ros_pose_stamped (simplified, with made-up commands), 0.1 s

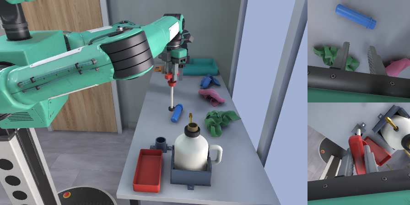R 594 54 351, 0 0 -100, 67 -75 0, 19. L 670 318 243, 1 -2 -100, 14 99 -1, 36. Base. Camera 506 -775 685, 1 88 -48, 100 -3 -3
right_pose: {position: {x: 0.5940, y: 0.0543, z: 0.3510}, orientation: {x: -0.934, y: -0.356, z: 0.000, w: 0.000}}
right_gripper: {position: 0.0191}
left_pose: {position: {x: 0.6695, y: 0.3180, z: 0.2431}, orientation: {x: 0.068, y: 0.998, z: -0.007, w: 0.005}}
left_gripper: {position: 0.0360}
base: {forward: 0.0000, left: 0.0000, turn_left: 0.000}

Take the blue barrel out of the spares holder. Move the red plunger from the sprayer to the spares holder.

right_pose: {position: {x: 0.5748, y: 0.0438, z: 0.3290}, orientation: {x: -0.943, y: -0.332, z: 0.001, w: 0.000}}
right_gripper: {position: 0.0084}
left_pose: {position: {x: 0.6734, y: 0.3297, z: 0.2226}, orientation: {x: 0.211, y: 0.976, z: -0.021, w: 0.052}}
left_gripper: {position: 0.0603}
base: {forward: 0.0000, left: 0.0001, turn_left: 0.000}
